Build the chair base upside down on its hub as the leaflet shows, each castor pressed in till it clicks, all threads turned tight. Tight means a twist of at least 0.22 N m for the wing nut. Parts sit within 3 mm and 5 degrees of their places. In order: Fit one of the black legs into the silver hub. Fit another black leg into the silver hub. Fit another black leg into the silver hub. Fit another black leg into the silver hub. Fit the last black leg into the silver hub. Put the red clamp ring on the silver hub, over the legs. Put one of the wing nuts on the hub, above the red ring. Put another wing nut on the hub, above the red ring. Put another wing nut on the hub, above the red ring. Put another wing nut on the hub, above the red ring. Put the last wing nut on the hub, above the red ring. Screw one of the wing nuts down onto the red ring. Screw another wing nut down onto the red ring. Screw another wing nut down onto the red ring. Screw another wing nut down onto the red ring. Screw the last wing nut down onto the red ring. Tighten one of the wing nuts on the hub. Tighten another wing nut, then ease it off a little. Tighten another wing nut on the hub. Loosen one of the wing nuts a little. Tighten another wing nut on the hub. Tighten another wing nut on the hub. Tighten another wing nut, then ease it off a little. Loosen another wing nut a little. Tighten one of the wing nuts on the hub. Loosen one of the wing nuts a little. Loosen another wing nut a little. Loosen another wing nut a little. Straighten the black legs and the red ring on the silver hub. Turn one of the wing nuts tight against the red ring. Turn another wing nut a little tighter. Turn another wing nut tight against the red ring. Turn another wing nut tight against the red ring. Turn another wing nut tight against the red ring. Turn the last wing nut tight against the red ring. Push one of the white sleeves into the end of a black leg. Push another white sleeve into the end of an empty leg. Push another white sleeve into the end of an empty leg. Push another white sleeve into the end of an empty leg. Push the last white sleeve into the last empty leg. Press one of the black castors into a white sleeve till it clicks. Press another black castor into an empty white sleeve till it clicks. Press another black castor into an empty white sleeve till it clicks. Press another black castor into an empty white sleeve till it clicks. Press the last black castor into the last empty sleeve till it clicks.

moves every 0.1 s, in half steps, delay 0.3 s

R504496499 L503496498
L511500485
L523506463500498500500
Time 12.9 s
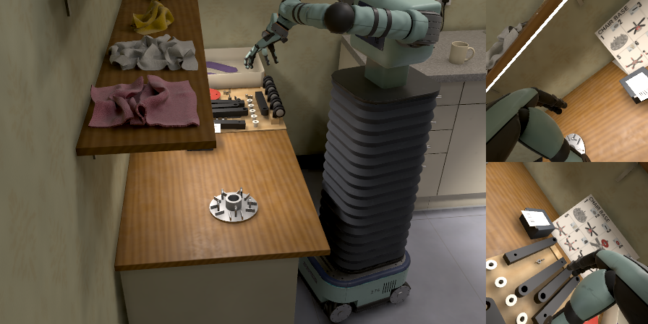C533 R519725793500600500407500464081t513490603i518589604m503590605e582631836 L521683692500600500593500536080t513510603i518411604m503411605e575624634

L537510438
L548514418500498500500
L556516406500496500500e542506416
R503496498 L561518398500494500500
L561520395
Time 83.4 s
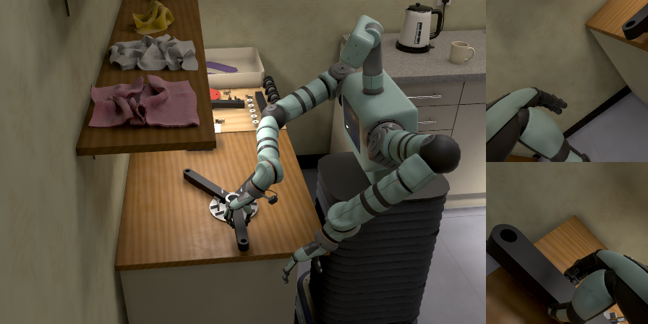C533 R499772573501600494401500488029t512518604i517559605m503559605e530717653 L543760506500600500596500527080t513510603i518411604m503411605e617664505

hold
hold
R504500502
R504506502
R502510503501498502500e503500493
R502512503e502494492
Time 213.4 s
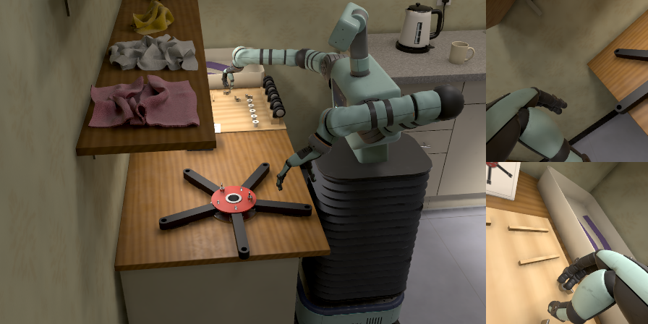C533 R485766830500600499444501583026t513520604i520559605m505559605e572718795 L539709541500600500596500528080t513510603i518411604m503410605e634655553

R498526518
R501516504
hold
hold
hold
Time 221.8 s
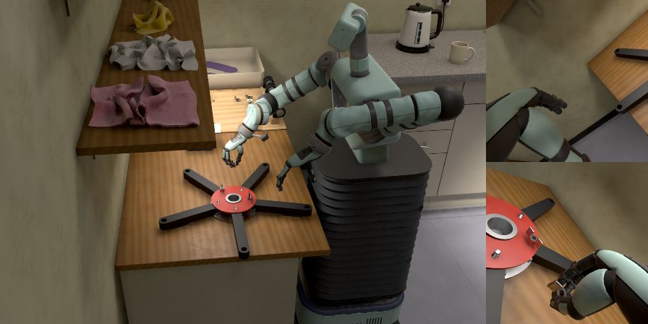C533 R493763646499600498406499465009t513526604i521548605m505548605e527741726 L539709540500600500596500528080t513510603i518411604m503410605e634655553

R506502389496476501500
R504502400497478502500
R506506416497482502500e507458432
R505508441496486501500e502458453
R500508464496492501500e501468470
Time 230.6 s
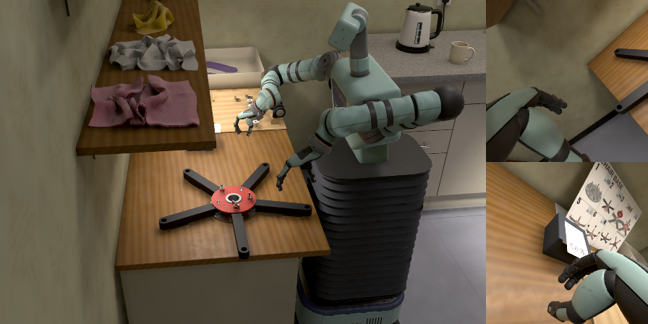C533 R503764712495600500414496551027t513520604i520559605m506559605e540727773 L539709540500600500596500528080t513510603i518411604m503410605e634655553

R507498624502538499500
R509498622502538499500
R509498622502538499500
R509498622500538500500
R509498622499538498500
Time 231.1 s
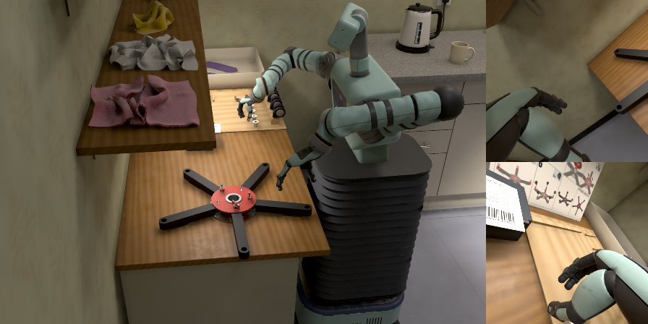C533 R505764746497600501438498579027t513520604i520559605m506559605e558713791 L539709540500600500596500528080t513510603i518411604m503410605e634655553

R508496621501538497500
R509496620502536499500
R509496620500536500500
R509498620500538500500
R509502620500538500500
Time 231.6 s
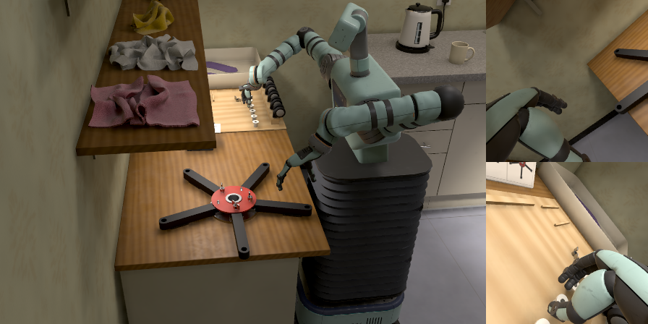C533 R507764780499600501471499596027t513520604i520559605m506559605e572694797 L539709541500600500596500528080t513510603i518411604m503410605e634655553

R508510618500536500500
R509516612502534499500
R510522595502530499500
R507526573503522501500
R505528543503514501500
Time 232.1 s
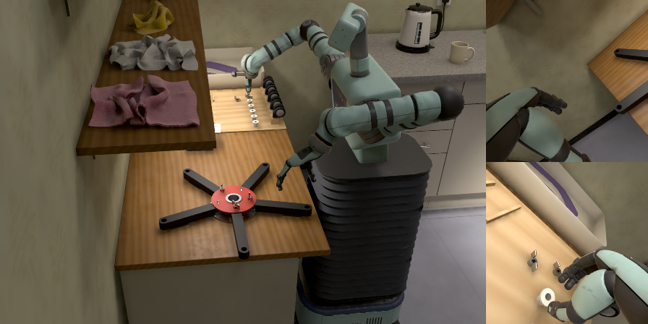C533 R509765814500600500506500600027t513520604i520559605m506559605e575688797 L539709540500600500596500528080t513510603i518411604m503410605e634655553

R504526519
R503516505500502500500
hold
hold
hold
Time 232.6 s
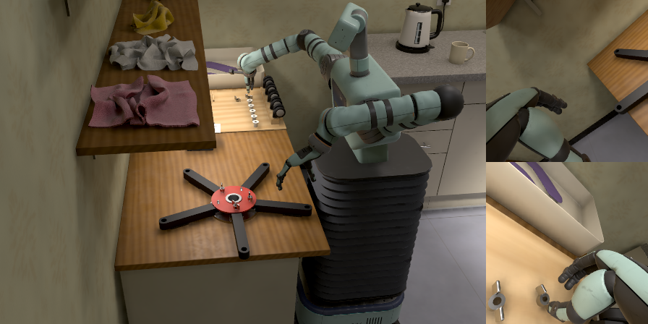C533 R510773832500600500524500597027t513520604i520559605m506559605e573699798 L539709541500600500596500528080t513510603i518411604m503410605e634655553

hold
hold
hold
R501496497
hold
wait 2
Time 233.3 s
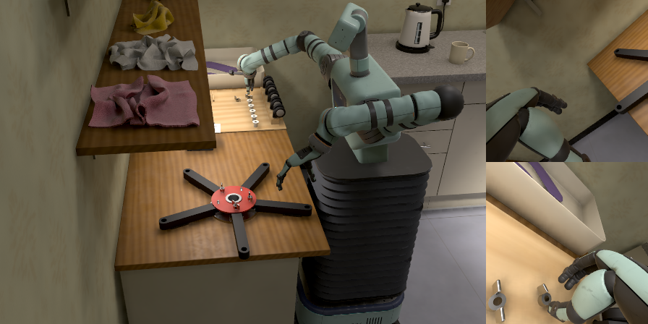C533 R510773832500600500525500597027t513520604i520559605m506559605e572700798 L539709541500600500596500528080t513510603i518411604m503410605e634655553

R502510499501506502500
R501522497501512502500
R501522497500514500500
R502520499500512500500
R503518501
R503514501
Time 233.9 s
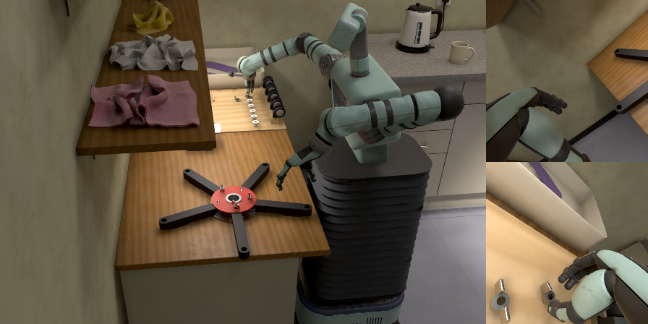C533 R510776831499600500529500596027t513520604i520559605m506559605e571703797 L539709541500600500596500528080t513510603i518411604m503410605e634655553

R502510499
R502506499
R502502499
hold
hold
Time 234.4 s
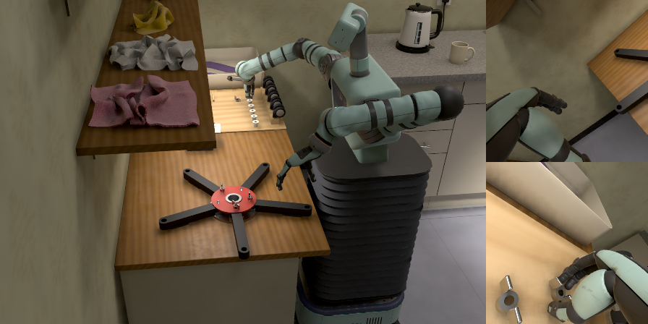C533 R510781831500600500534500594027t513520604i520559605m506559605e570708797 L539709541500600500596500528080t513510603i518411604m503410605e634655553

Rt500502500i500498500m500497500
Rt500504500i500495500m500495500
hold
Rt500504500i500495500m500495500
Rt500505500i500495500m500495500
Ri500495500m500495500
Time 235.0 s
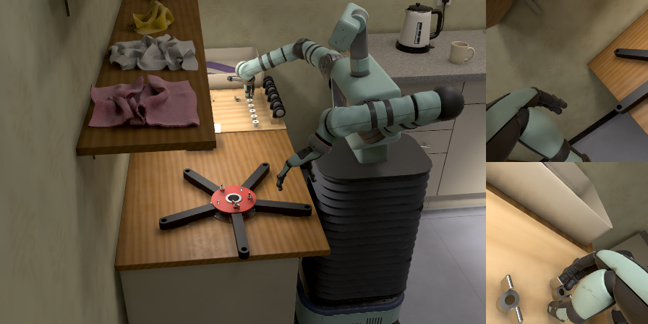C533 R510782831499600500534500594024t513520604i520557605m506557605e570708796 L539709540500600500596500528080t513510603i518411604m503410605e634655553

Rt500506500i500495500m500495500
Rt500506500i500495500m500495500
Rt500507500i500495500m500495500
R504504502t500503499i500494500
Rt501508498i499498499m500498499
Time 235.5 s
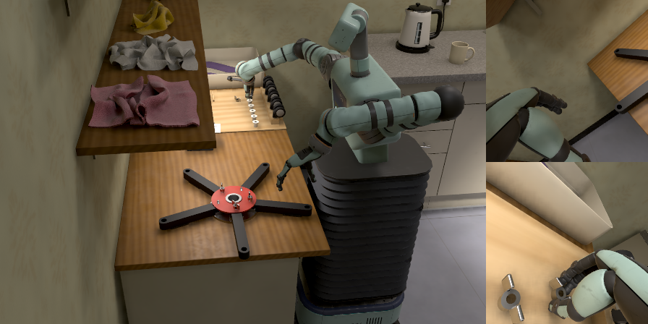C533 R510781831499600500534500594015t512522605i520550605m506549605e570708796 L539709540500600500596500528080t513510603i518411604m503410605e634655553

Rt501513497i499497498m499497498
Rt501518495i498496497m499496497
Rt501517495
Rt501517495i499493498m500494497
R502500503
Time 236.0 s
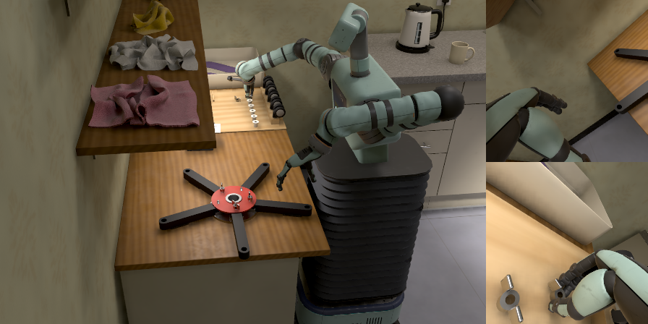C533 R510781831499600500534500594011t513523605i520546606m506546605e570708797 L539709540500600500596500528080t513510603i518411604m503410605e634655553

R502498503t501515495
R503492501
R502484499
R502472499
R502466499
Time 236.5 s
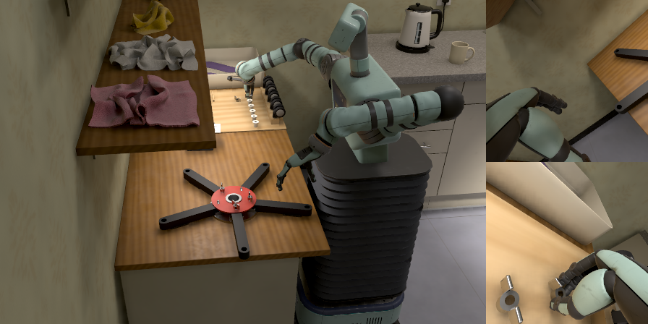C533 R510781831499600500534500594009t512525605i521547606m506547605e570708797 L539709540500600500596500528080t513510603i518411604m503410605e634655553

R503476498
hold
Rt502514496i497492497
hold
hold
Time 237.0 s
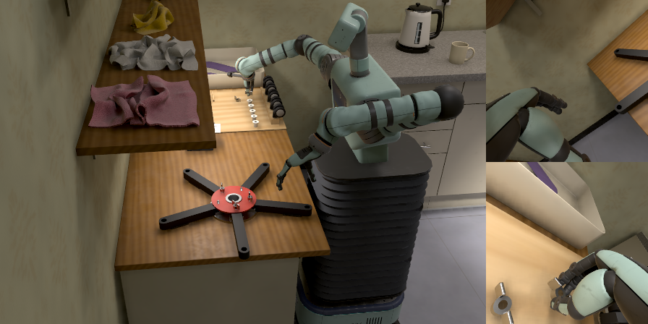C533 R510776831499600500534500594009t512526605i521547606m506547605e570704797 L539709541500600500596500528080t513510603i518411604m503410605e634655553

R502486499
R502474499
R503458501
R503446501
R502440499
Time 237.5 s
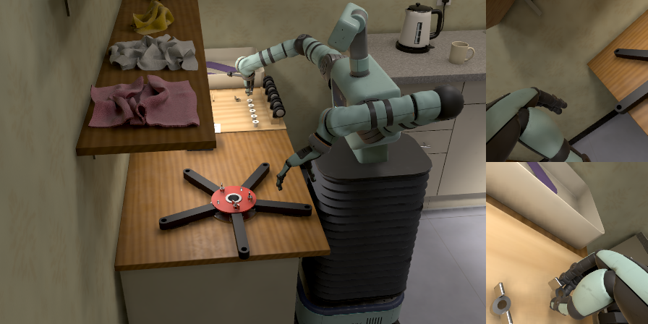C533 R510775831500600500534500594009t512525605i520547606m506547605e571703797 L539709541500600500596500528080t513510603i518411604m503410605e634655553

R502438499
R502446499
R502458499
R502476499
hold
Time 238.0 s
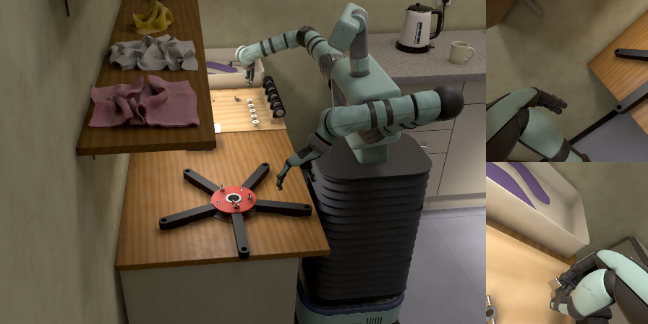C533 R510762831499600500534500594009t512525605i520547606m506547605e572693797 L539709541500600500596500528080t513510603i518411604m503410605e634655553

hold
hold
hold
B500501500
B500506500
B500516500
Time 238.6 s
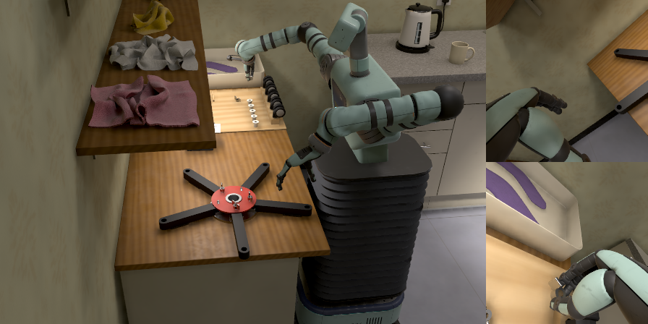C533 R510756831500600500534500594009t512525605i520547606m506547605e573690797 L539709541500600500596500528080t513510603i518411604m503410605e634655553

B500528500
B500539500
B499548500
B499555500
B500560500
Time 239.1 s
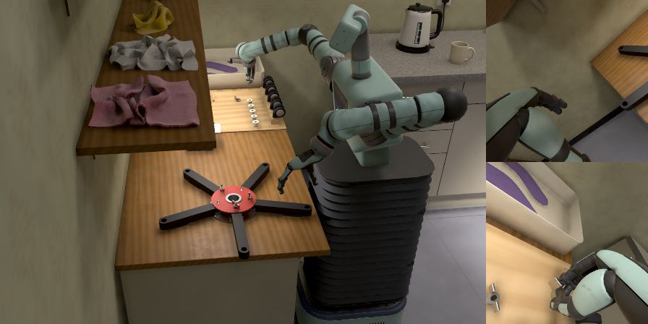C533 R511757823500600500534500594009t512525605i520547606m506547605e574690790 L539708533500600499596500528080t513510603i518411604m503410605e635655546

B500563501
B499563501
B499561500
B500557500
B500552500
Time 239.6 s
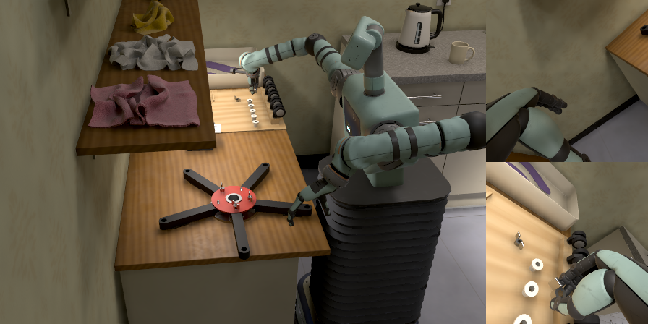C533 R514756790500600500534500594009t512525605i520547606m506547605e577690759 L544709499500600500596500529080t513510603i518411604m503410605e638655515

B499544500
B499533500
B500522500
B500511500
hold
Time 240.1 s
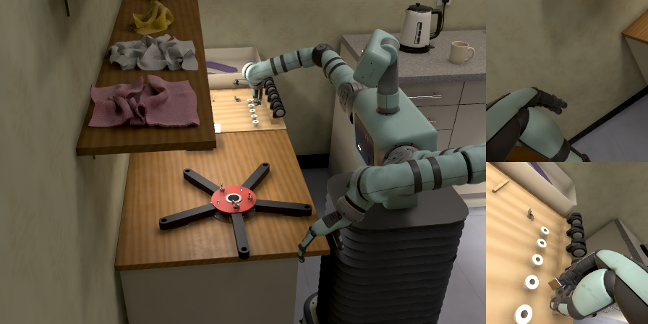C533 R518756760500600501534499594009t512525605i520547606m506547605e581690729 L547709470500600500596500529080t513510603i518411604m503410605e642655485

hold
Rt503514496i498491496
hold
hold
R500492476500490500500
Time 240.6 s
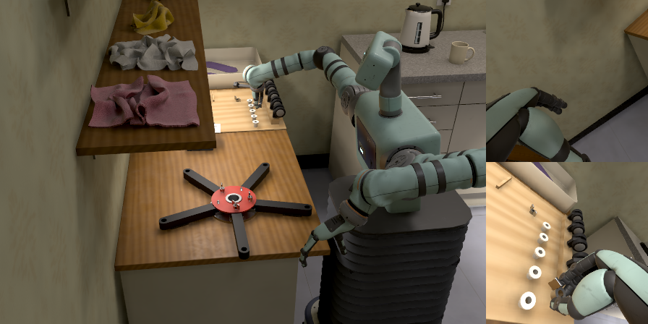C533 R518757758500600500534500594009t512525605i520547606m506547605e581690723 L548708467500600500596500529080t513510603i518411604m503410605e643655479

R494494453500476500500
R493494430500464500500
R491496409500454500500
R489496391500446500500
R487496383499440498500
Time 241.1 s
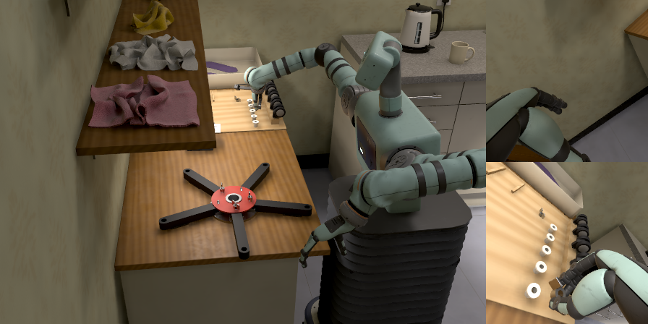C533 R517756750500600501522499598009t513525605i520547605m506546605e582687723 L548709467500600500596500529080t513510603i518411604m503410605e643655479

R485496379499438498500
R485498379497438499500t501515496
R485498379497438499500
R485498379498438501500
R485498379500438500500
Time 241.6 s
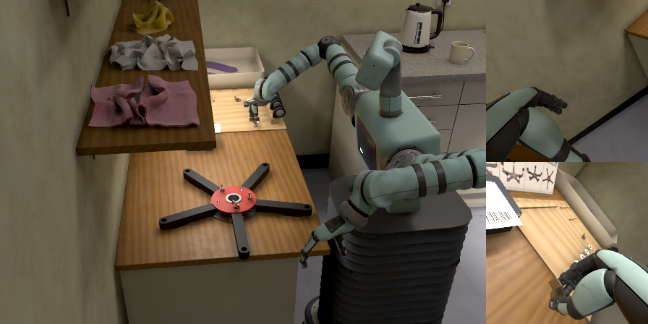C533 R514756723500600502474498596009t514525605i520547605m506546605e584679722 L548709467500600500596500529080t513510603i518411604m503410605e643655479

R485496379500438500500
R485496379498438501500
R485498379498438501500
R485498379498438501500
R484498378498438501500
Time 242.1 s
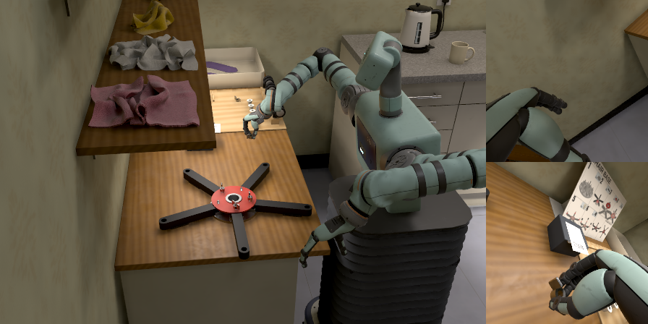C533 R509756686500600502421498561009t513525605i520547605m506546605e580692723 L548709467500600500596500529080t513510603i518411604m503410605e643655479

R484496378500436500500
R485498379500436500500
R486504381498438501500
R487510385498440501500t500515496
R488520401498448501500
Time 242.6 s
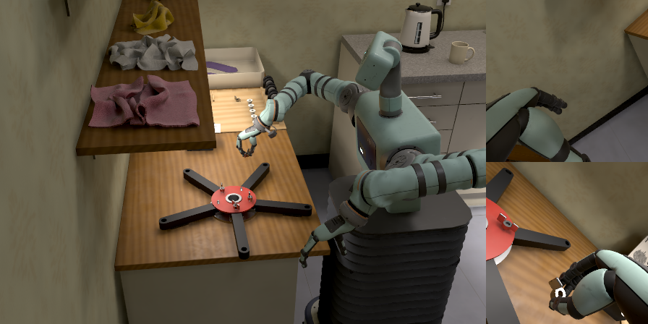C533 R505756653499600502400499505009t513525605i520547605m506546605e567712718 L548709467500600500596500529080t513510603i518411604m503410605e643655479

R490530422498460501500
R496534452498476501500
R500532478497488499500
R500518493
hold
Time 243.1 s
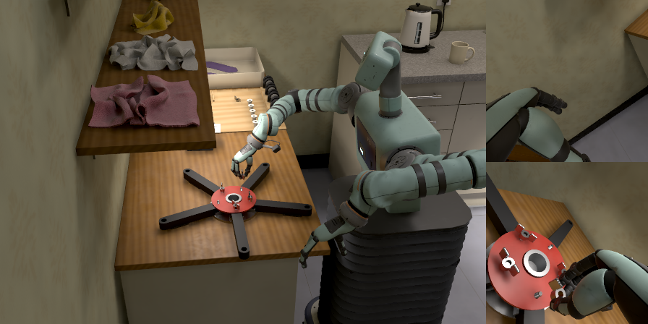C533 R501762626498600501408498460009t512525605i520546605m506546605e553726704 L548709467500600500596500529080t513510603i518411604m503410605e643655479

hold
R503498501
R503500501501498502500
R501504502501492502500
R501510502502488499500
R501510502502488499500
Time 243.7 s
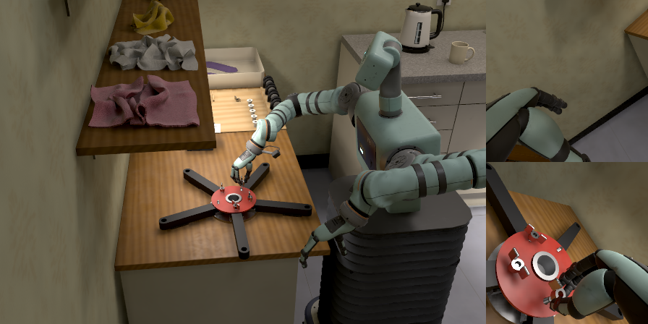C533 R501766625498600500410498457009t512525605i520546605m506546605e553730703 L548709467500600500596500529080t513510603i518411604m503410605e643655479

R501506502500490500500
R501502502500494500500
hold
Rt503515495
hold
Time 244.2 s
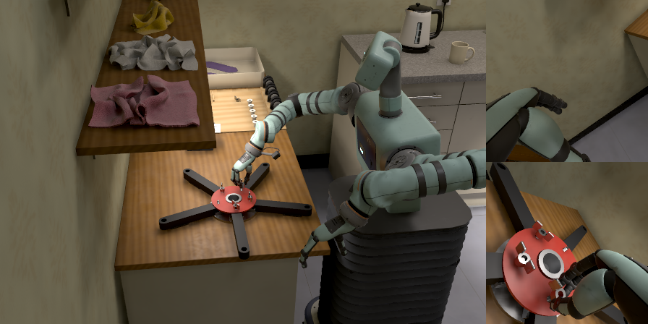C533 R501768625498600501414499449009t512525605i520546605m506546605e554730703 L548709467500600500596500529080t513510603i518411604m503410605e643655479

hold
hold
R502496503
hold
hold
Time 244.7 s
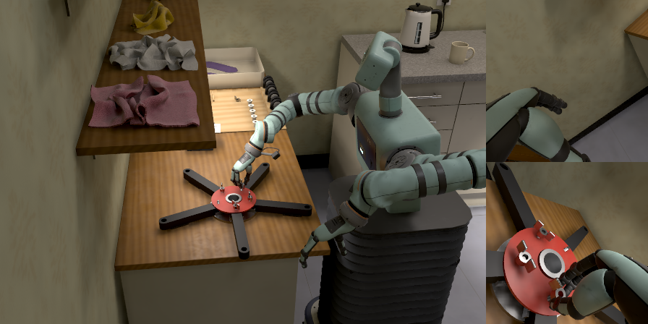C533 R501769625498600502415499448009t513525605i520546605m506546605e554730703 L548709467500600500596500529080t513510603i518411604m503410605e643655479

R503498501
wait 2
R501498502503494501500
R501500502503490501500
R501502502500492500500
R501504502
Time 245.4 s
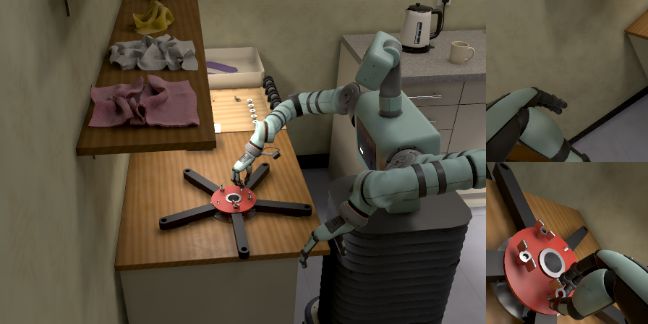C533 R501769625498600502415499448009t513525605i520546605m506546605e555730703 L548709467500600500596500529080t513510603i518411604m503410605e643655479

R503506501
R503506501
R501504502t501515496i498492497
R501506502
hold
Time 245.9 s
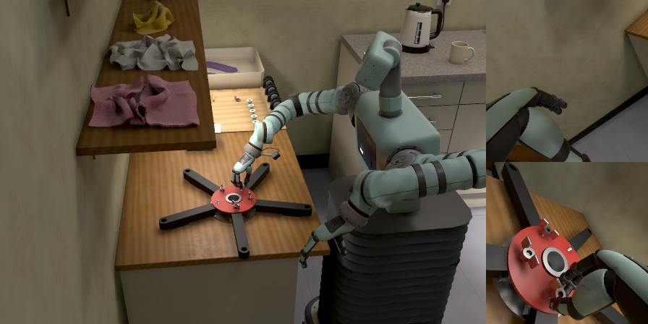C533 R501770625498600502418499443009t513525605i520546605m506546605e555730704 L548709467500600500596500529080t513510603i518411604m503410605e643655479

hold
Rt501512497i499495498m500497499
Rt500504499i500498499m500499499
Rt500499500i500501500m500501500
Rt500499500i500502500m500502500
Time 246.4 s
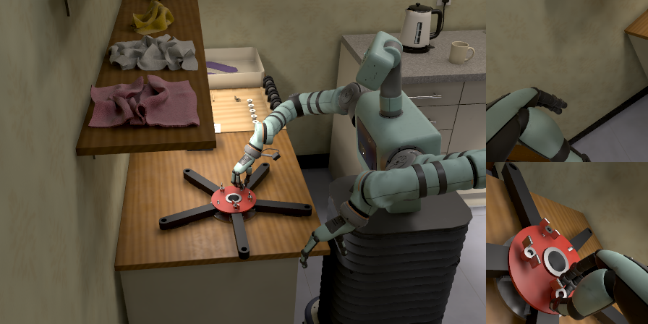C533 R501771625497600502418499443009t512524605i520546605m506545604e555730704 L548709467500600500596500529080t513510603i518411604m503410605e643655479

Rt500499500i500502500m500502500
Rt500498500i500502500m500503500
Rt500495499i500507500m500508500
Rt500493499i500512500m500511501
Rt501496499m500509501
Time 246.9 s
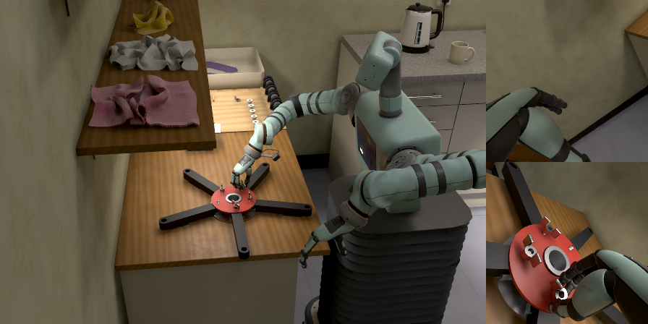C533 R501771625498600502418499443013t512522605i520548605m506547604e555731703 L548709467500600500596500529080t513510603i518411604m503410605e643655479

Rt501500500
Rt500502500m500502500
Rt500502500
hold
Rt500501500
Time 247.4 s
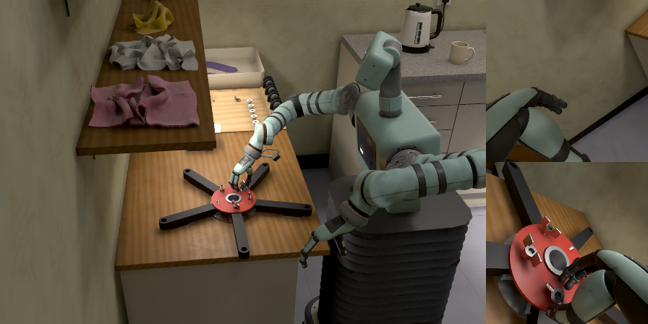C533 R501771625498600502418499443031t513516604i520560605m506559605e555731704 L548709467500600500596500529080t513510603i518411604m503410605e643655479

hold
R503498501500502500500
R503498501498512497500
R503500501495524496500
R503500501496530498500
R503502501500530500500
R503502501501524502500
R502502499500516500500
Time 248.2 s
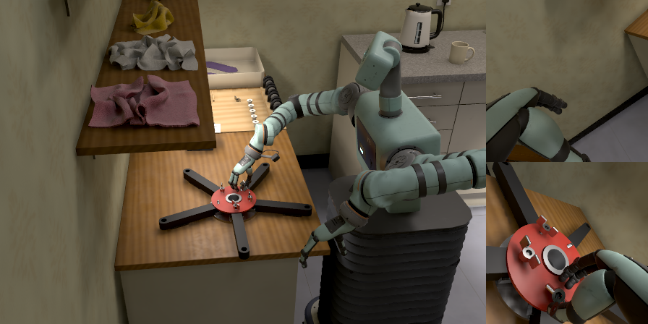C533 R501772625500600501413500452029t513518604i520560605m506560605e555732703 L548709467500600500596500529080t513510603i518411604m503410605e643655479

R501500502500508500500
R501500502
hold
R500498500
hold
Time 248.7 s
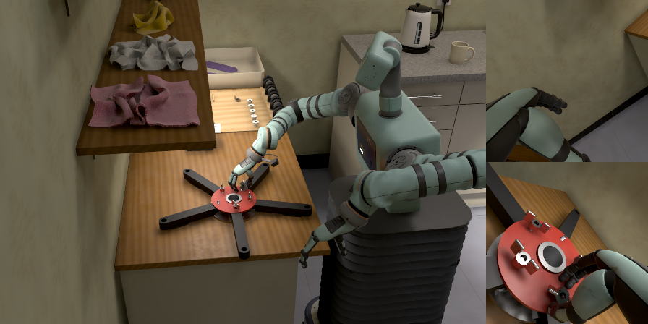C533 R501773625500600500405500469029t513518604i520560605m506560605e554735700 L548709467500600500596500529080t513510603i518411604m503410605e643655479

hold
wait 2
R500498500
hold
R498498501
R497496499
